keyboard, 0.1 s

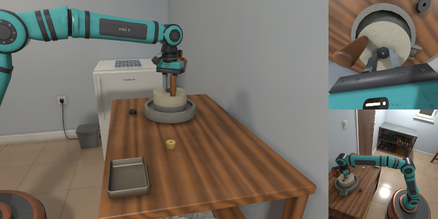R 23 265 923, 0 100 0, -87 0 50, 33. Camera 1185, 0 37 93, 100 1 0

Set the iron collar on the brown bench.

> a1 r3 x33
